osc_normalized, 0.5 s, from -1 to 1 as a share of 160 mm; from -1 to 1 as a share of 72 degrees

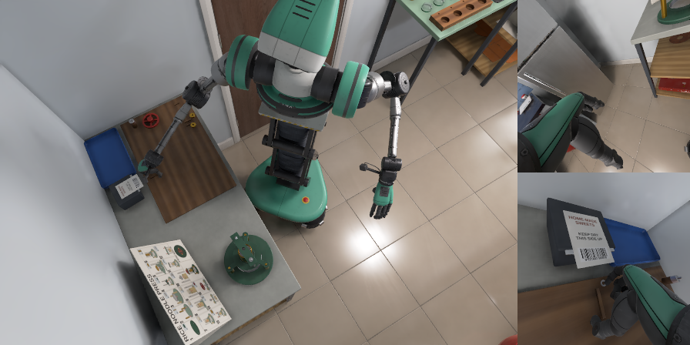R 402 -584 31, -2 15 -99, 10 -98 -15, 43, tips 15 7 118, 15 86 120, 6 44 74, -10 40 66, -21 39 59. L 226 441 121, -1 -1 -100, -98 -18 1, 96, tips 15 12 123, 21 -101 126, 4 -106 126, -13 -107 122, -28 -104 102. Base. Camera 812 213 1609, -35 -18 -92, -35 94 -5

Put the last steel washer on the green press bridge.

[0.006, 0.002, -0.063, -0.016, -0.001, 0.004, 0.11, 0.000, 0.000, 0.000, 0.000, 0.000, 0.000, 0.000, 0.000, 0.000, 0.000, 0.000, 0.000, 0.000, 0.000, 0.000, 0.000, 0.000, 0.000, 0.000, 0.000, 0.000, -1.00, 0.000, 0.000, 0.000, 0.000, 0.000, 0.000, 0.000, 0.000, 0.000, 0.000, 0.000, 0.000, 0.000, 0.000, 0.000, 0.000, 0.000, 0.000]
